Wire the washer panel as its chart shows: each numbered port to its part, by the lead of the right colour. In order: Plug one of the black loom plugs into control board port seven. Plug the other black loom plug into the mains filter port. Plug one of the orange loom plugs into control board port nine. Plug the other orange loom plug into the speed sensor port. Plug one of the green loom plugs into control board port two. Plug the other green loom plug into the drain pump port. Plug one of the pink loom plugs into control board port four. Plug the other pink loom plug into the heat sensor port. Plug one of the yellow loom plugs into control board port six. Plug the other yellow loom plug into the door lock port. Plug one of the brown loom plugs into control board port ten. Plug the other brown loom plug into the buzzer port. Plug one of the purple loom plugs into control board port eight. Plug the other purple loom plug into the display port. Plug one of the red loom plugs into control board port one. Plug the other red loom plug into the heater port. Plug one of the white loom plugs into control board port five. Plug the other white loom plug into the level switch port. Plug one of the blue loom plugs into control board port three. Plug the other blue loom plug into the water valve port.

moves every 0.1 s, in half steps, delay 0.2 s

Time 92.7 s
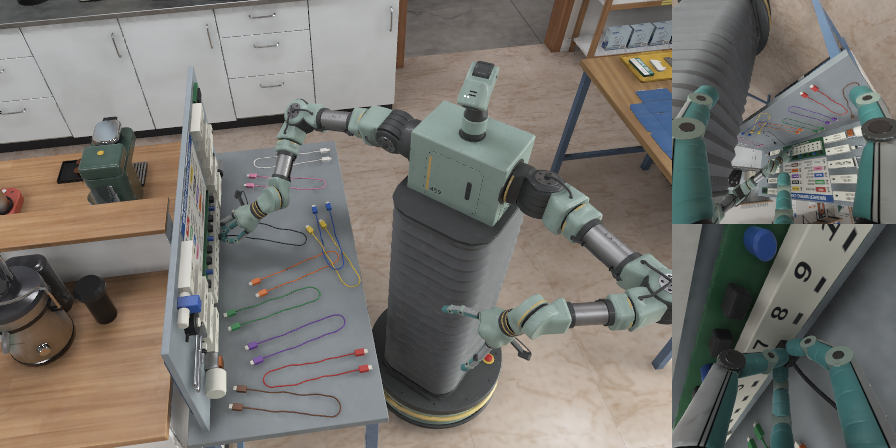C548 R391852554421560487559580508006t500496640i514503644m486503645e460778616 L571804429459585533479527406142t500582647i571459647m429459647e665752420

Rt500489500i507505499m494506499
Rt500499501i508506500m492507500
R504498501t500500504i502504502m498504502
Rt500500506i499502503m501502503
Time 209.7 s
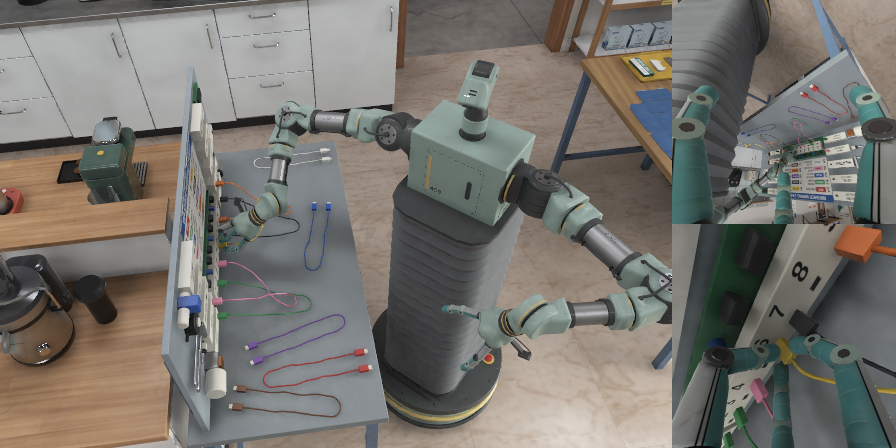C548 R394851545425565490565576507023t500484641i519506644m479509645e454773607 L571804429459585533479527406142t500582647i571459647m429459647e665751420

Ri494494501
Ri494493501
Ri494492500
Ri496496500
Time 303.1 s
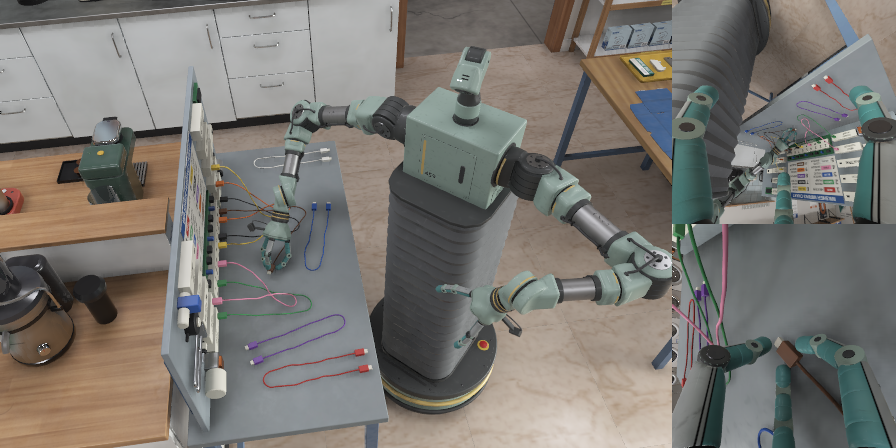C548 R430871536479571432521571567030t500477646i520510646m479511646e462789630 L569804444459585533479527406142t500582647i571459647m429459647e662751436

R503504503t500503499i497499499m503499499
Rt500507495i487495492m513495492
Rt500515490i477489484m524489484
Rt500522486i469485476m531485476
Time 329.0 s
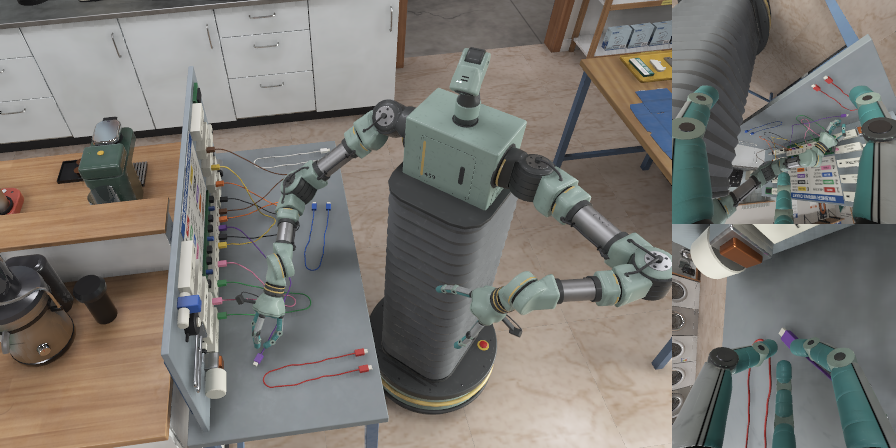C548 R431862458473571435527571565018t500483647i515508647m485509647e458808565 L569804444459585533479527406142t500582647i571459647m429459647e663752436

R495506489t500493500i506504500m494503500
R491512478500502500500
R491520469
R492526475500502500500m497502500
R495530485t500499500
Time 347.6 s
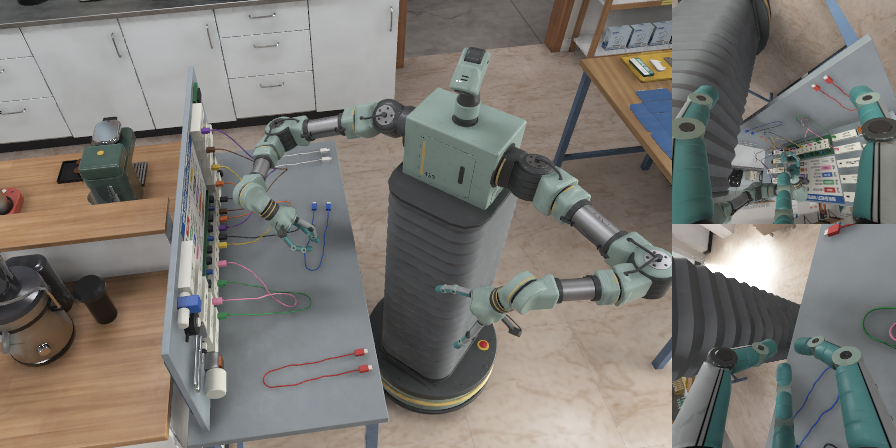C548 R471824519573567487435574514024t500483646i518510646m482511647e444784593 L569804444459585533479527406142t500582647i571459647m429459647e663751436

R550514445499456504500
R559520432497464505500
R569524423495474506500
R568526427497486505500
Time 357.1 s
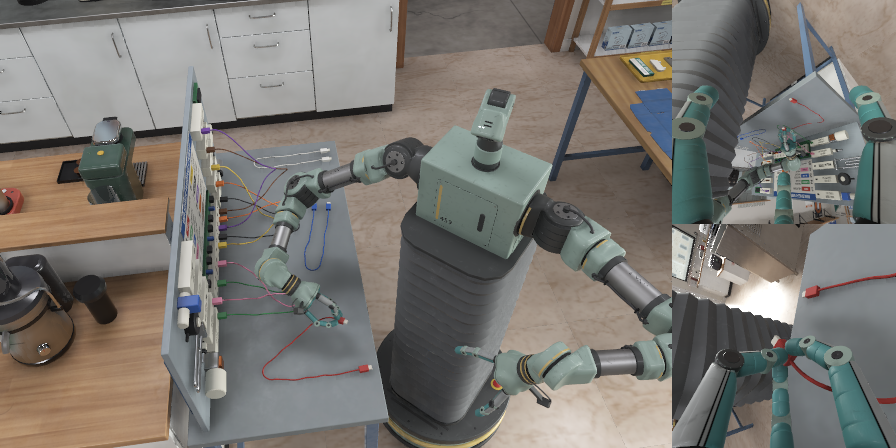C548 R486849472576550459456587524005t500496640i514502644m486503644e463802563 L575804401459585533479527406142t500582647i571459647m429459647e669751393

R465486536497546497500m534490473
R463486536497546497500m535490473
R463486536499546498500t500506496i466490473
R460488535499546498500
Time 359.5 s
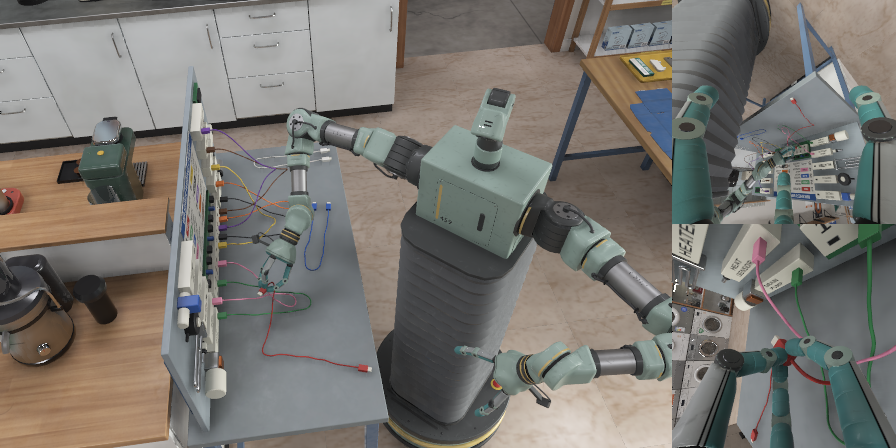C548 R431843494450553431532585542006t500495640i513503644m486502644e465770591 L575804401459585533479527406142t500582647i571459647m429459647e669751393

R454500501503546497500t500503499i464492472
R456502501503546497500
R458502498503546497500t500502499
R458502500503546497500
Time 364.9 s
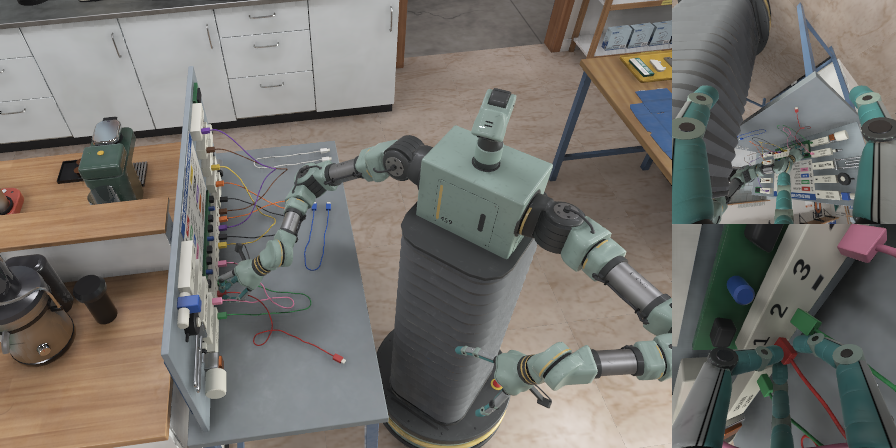C548 R401852496423562488562578509016t500491640i519507647m483504645e468806570 L575804401459585533479527406142t500582647i571459647m429459647e669751393

Ri497492496
R501496502i502499497
R511496503i507505499m501499499
R524492503i505508499
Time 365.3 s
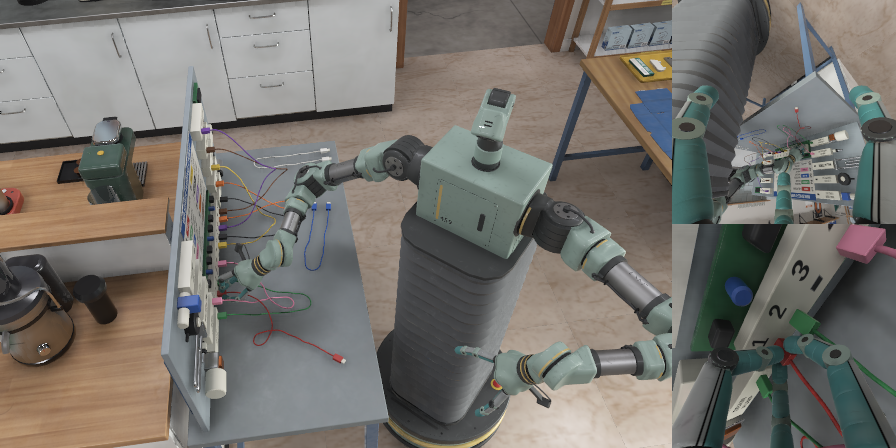C548 R400852496423562488562578509012t500491640i515499644m483504646e468806570 L575804401459585533479527406142t500582647i571459647m429459647e669751393

R534474500i505511500m502499499
R536452495499498502500i501504501m501500500
R541442492502486506500t500497503i498501502m501503501
R550450491502474508500t500494504i496499502m501504501
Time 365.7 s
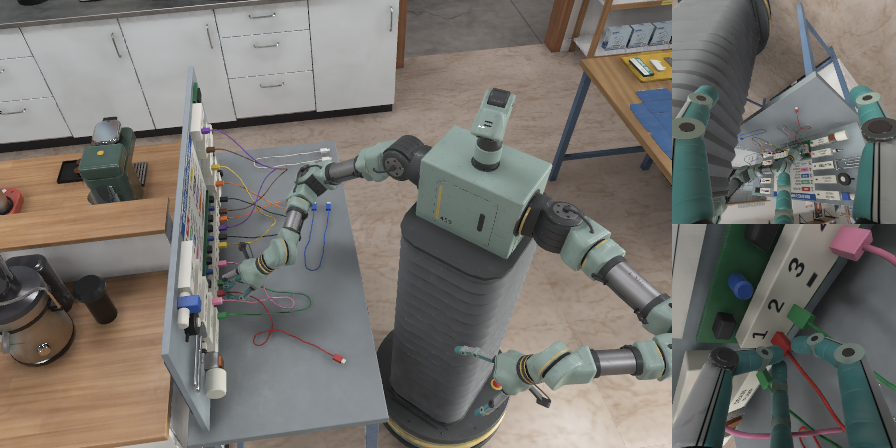C548 R405848496422562488561579510016t500491640i520509643m484503645e469805571 L575804401459585533479527406142t500582647i571459647m429459647e669751393

R548464494502462508500t500494505i495500502m501504501e494450548
R543478497502458506500t500495503
R537486499501456504500t500497502m500502501
R539490499501454504500t500498501
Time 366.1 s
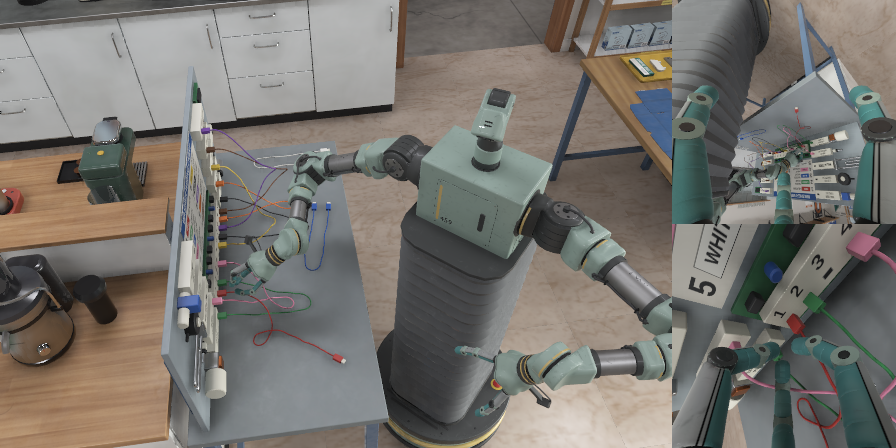C548 R413841494424559473554581522017t500485645i516508646m485507646e468797579 L575804401459585533479527406142t500582647i571459647m429459647e669751393

R541492496501454504500
R543494496501454504500
R544496493501454504500
R546498492499452504500
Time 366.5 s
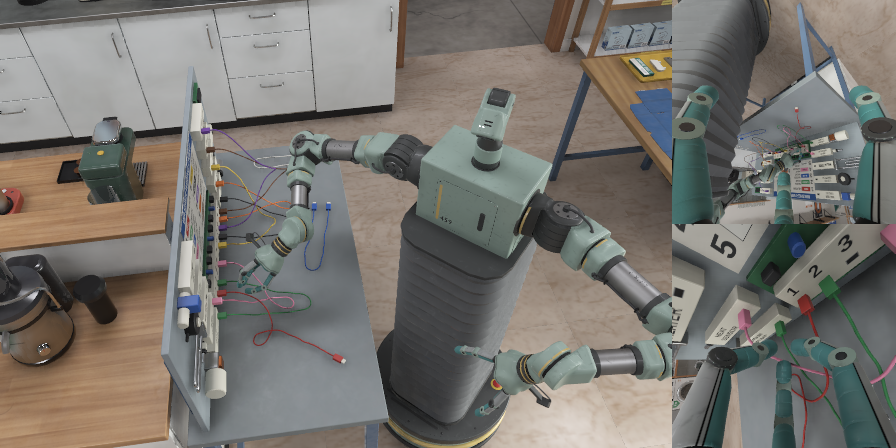C548 R420840493432557453544582537019t500483646i515508646m485509647e465783586 L575804401459585533479527406142t500582647i571459647m429459647e669751393

R550498491499452502500
R549500489499454502500
R550502487501454502500
R549504483501454502500
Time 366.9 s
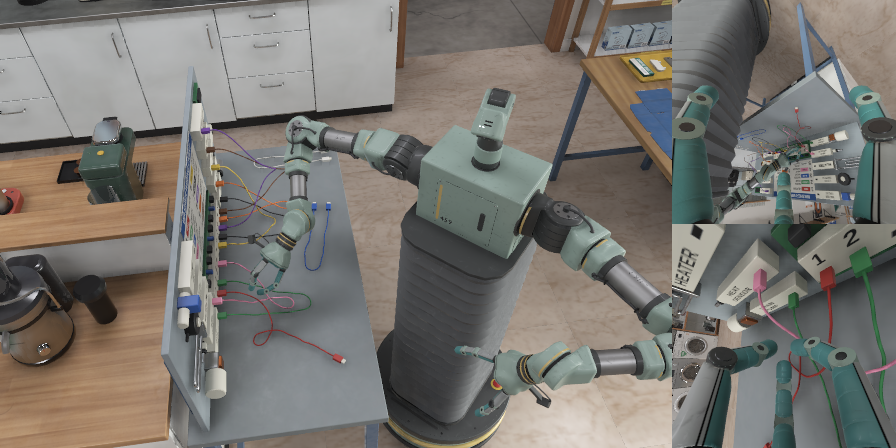C548 R429840490448556436530583548019t500483646i515508646m485509647e463771589 L575804401459585533479527406142t500582647i571459647m429459647e669751393

R551504481501454502500
R552504478500454500500
R552504478500454500500
R549504477500454500500
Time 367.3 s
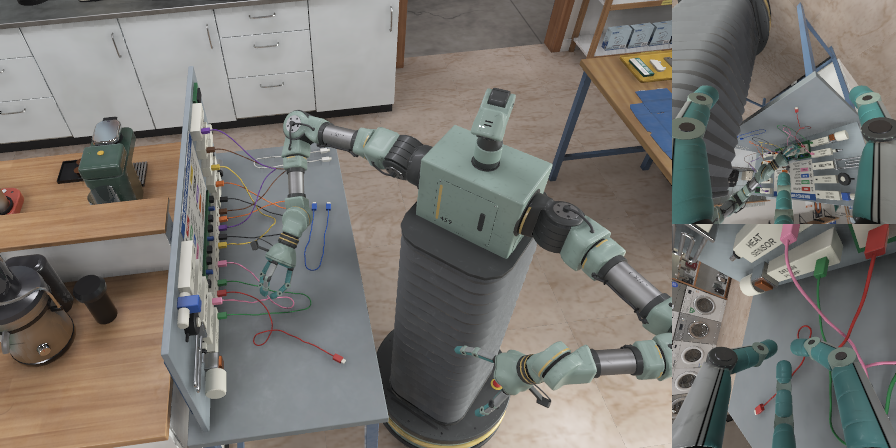C548 R438842486467556424514583554019t500483646i515508646m485509647e462768589 L575804401459585533479527406142t500582647i571459647m429459647e669751393

R544506478502462499500
R535504479502468499500
R530504483502474499500
R527502486502476499500
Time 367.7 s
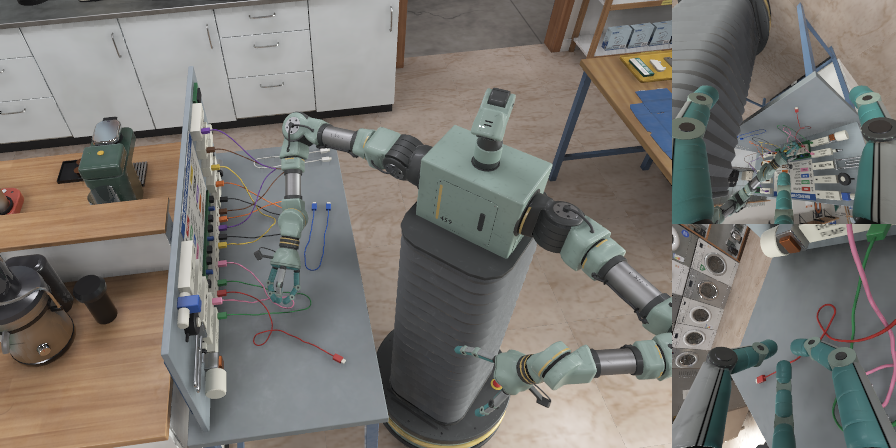C548 R447843481487556419500582557019t500483646i515508646m485509647e461769587 L575804401459585533479527406142t500582647i571459647m429459647e669751393

R524504489502480499500
R520502490502482499500
R520504490502484499500
R520502490502484499500
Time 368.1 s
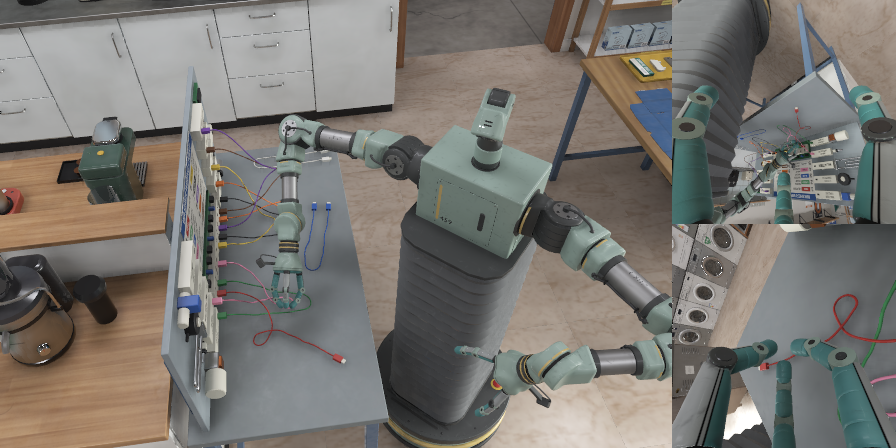C548 R451844478498557418493582557019t500483646i515508646m485509647e459768583 L575804401459585533479527406142t500582647i571459647m429459647e669751393

R520504490502484499500
R522504489502482499500
R526506484502478499500
R529508479504474499500
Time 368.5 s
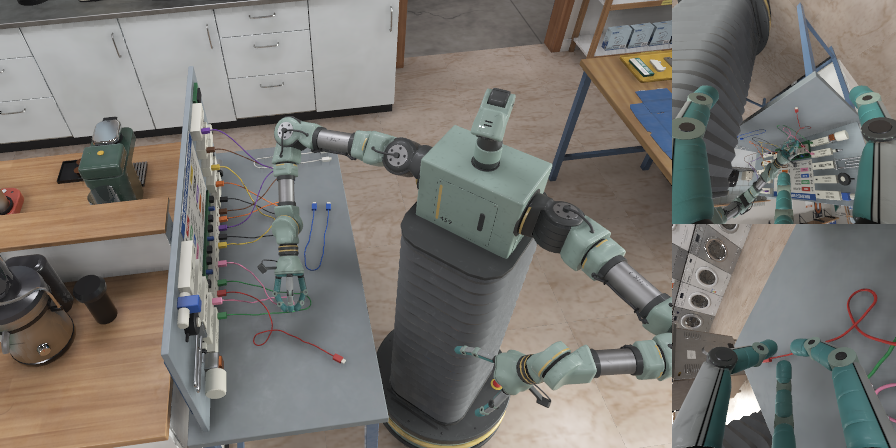C548 R455845476507558419487581557019t500483646i515508646m485509647e456766579 L575804401459585533479527406142t500582647i571459647m429459647e669751393

R532510474506470498500
R537512470506464500500
R542516464508458500500
R545518461509456502500
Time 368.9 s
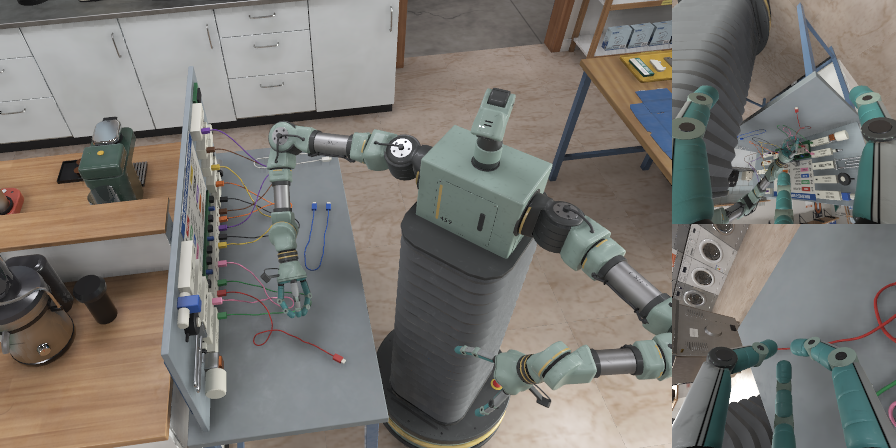C548 R460847471521560423478580556019t500483646i515508646m485509647e452765570 L575804401459585533479527406142t500582647i571459647m429459647e669751393

R542518460509454502500e476506413
R543518462509454502500
R541518463509454502500
R539518463509456503500
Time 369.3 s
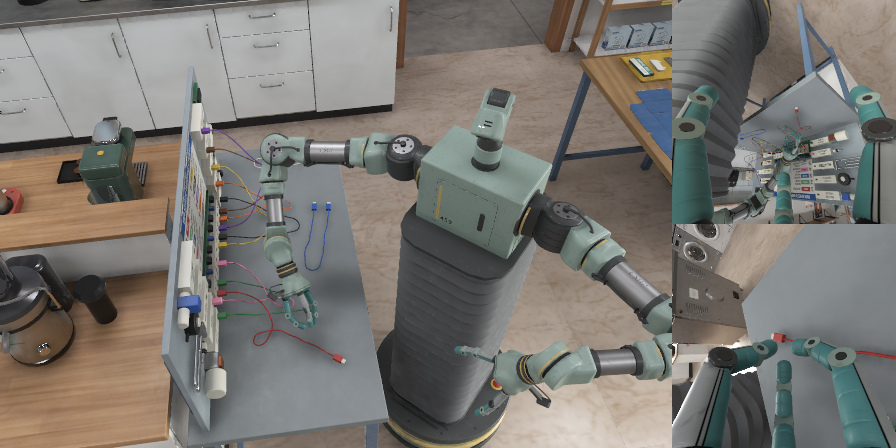C548 R468851465541564435462577552019t500483646i515508646m485509647e447766555 L575804401459585533479527406142t500582647i571459647m429459647e669751393

R535520464507456504500
R536524466507456504500
R536530466507458504500
R534540469507468504500
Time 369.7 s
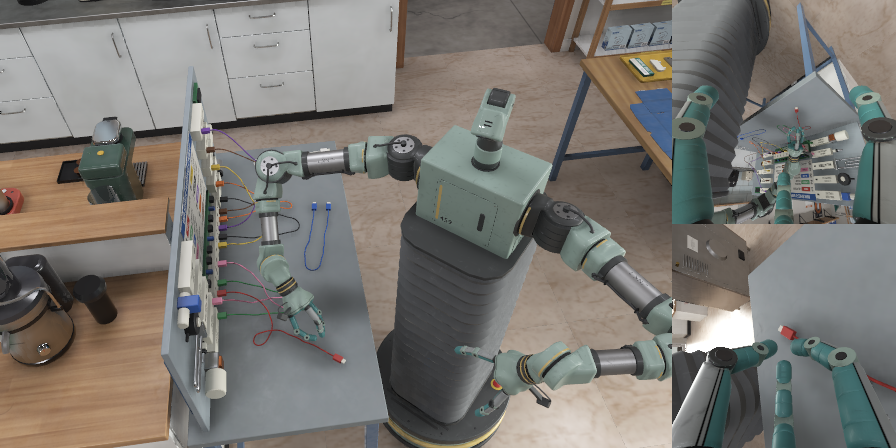C548 R475855458556568452447573543019t500483646i515508646m485509647e446767539 L575804401459585533479527406142t500582647i571459647m429459647e669751393

R530542474505480503500
R521530487
hold
R502500501
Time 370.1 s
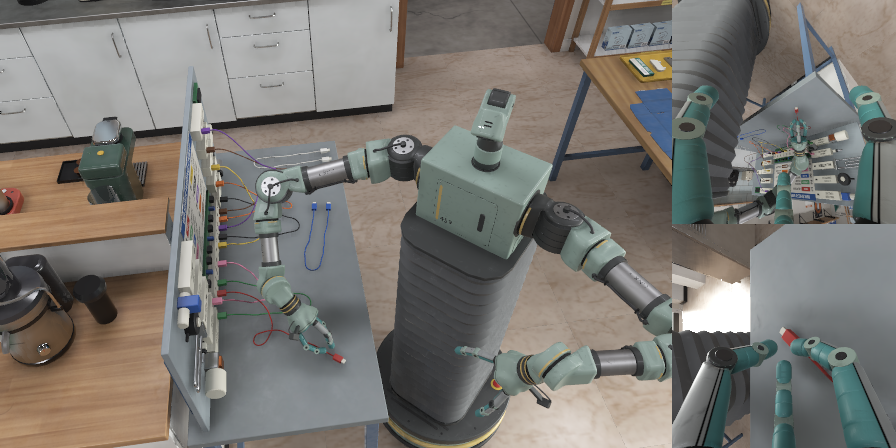C548 R481862454561570464440571536019t500483646i515508646m485509647e447772526 L575804401459585533479527406142t500582647i571459647m429459647e669751393

hold
hold
hold
hold
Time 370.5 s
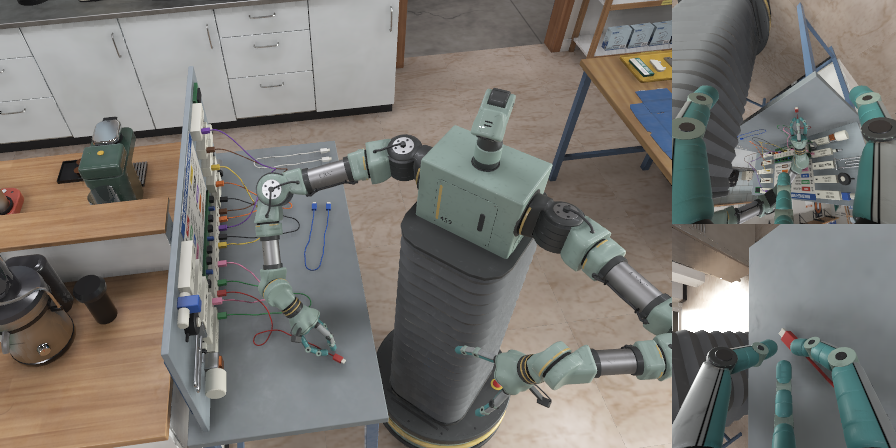C548 R481863454561570464440571536019t500483646i515508646m485509647e447772526 L575804401459585533479527406142t500582647i571459647m429459647e669751393

hold
hold
R513504496t500493500i505504500m495503500
R524510491i506504500m494504500
R530520489501502502500
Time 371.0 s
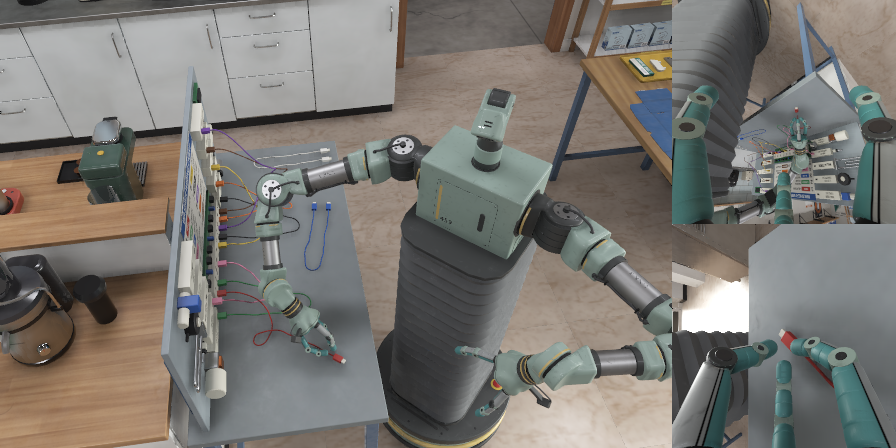C548 R481863453561570464440571536020t500482646i516509646m484509647e447772526 L575804401459585533479527406142t500582647i571459647m429459647e669751393

R524524491m497502500e507516475
R517530495e508520479
R508528498e508524485
R502524501e508524491
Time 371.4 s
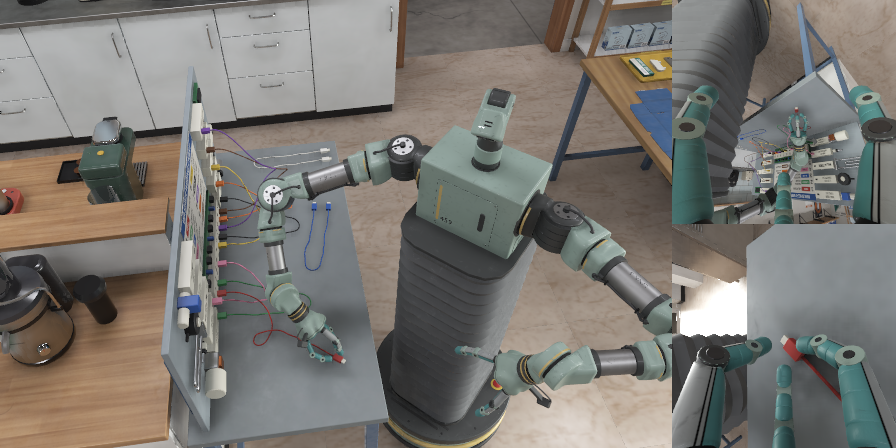C548 R486867451560571463439570537032t500476646i521512646m479512647e448775522 L575804401459585533479527406142t500582647i571459647m429459647e669751393

R501516502e506518492
Re504512493
R501504502
hold
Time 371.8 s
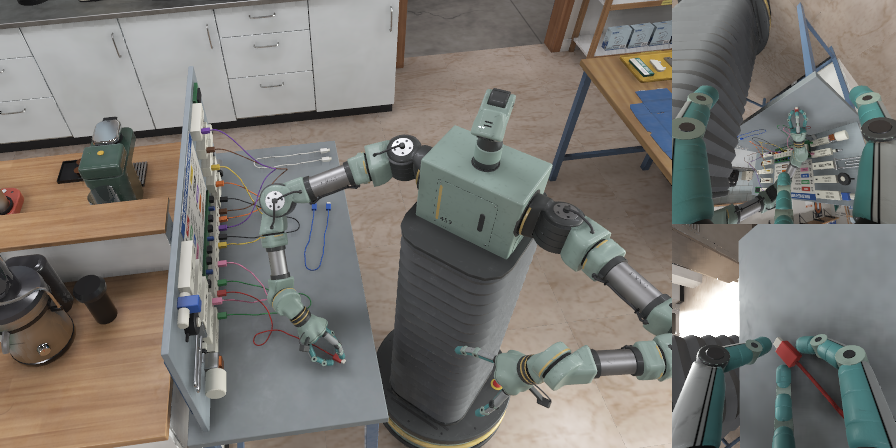C548 R486871451560571463439570537031t500476646i521511646m479511646e449778522 L575804401459585533479527406142t500582647i571459647m429459647e669751393

Ri500502501
Rm500503501
Rt500503500i497501501m503501501
R503502503t500511501i490496501m510496501
Rm510496501
R504504505t500506500i495499500m505499500
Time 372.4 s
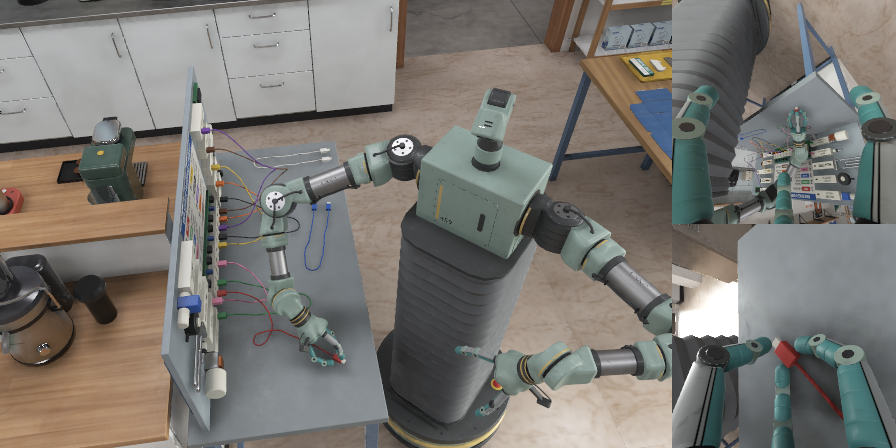C548 R486871451560571463439570537028t500478646i519510646m480510646e449778522 L575804401459585533479527406142t500582647i571459647m429459647e669751393

R503504503t500504497i491497495m509497495
Rt500511492i481492487m519492487
R503502503500502500500t500517489i474488481m526488481
Rt500517488i470487477m530487477
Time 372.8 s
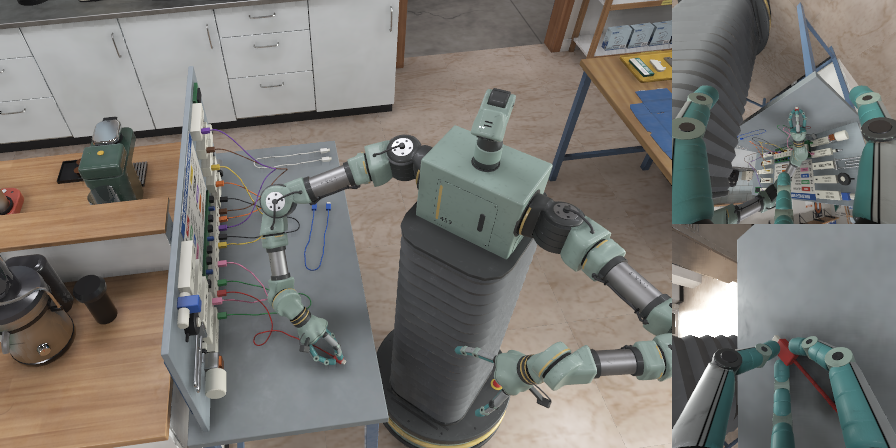C548 R486872451560571463439570537013t500487645i515505646m485505646e449779521 L575804401459585533479527406142t500582647i571459647m429459647e669751393

Ri468487476m532487476
Rt500512492m532488476
Ri468488476
Rt500510494
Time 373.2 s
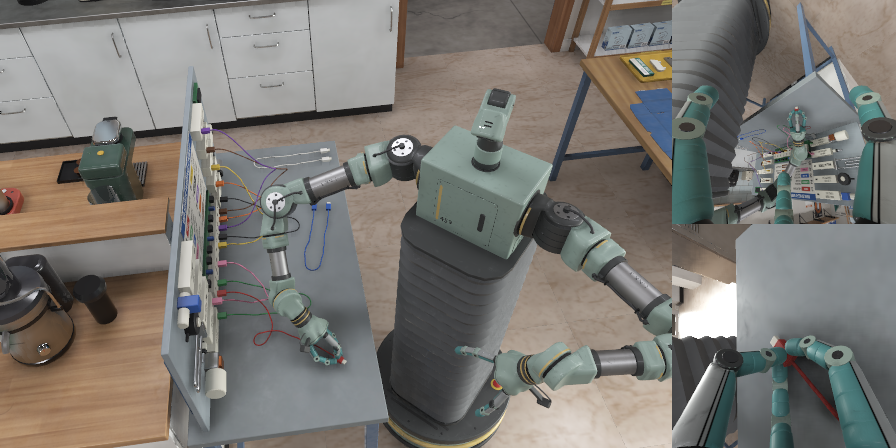C548 R486872451560571463440570538006t500495640i514502644m486502644e449779522 L575804401459585533479527406142t500582647i571459647m429459647e669751393

R499494502i468489476
R495468506496500495500
R488438508493502490500
R477418515489510485500i467489475m533489475
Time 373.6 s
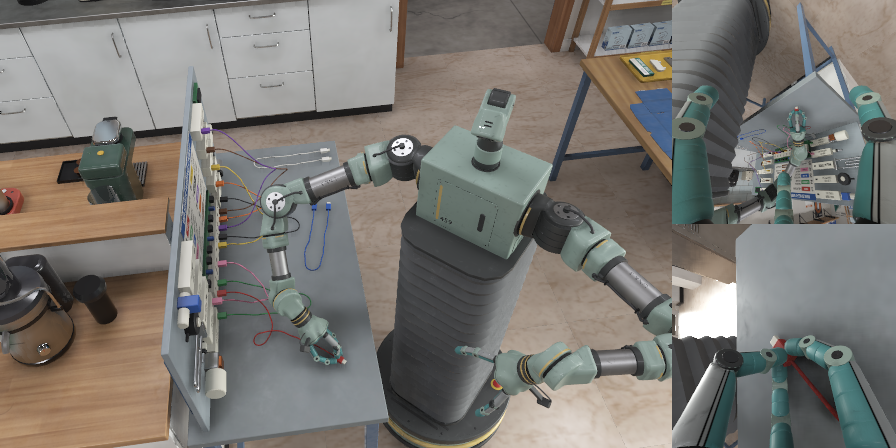C548 R486872451560571463440570538006t500495640i513502644m486502644e449778523 L575804401459585533479527406142t500582647i571459647m429459647e669751393

R468416520488522483500m533490475e487468575
R465430523489534485500t500509495i467490475
R469444522490540486500
R471456521491542490500
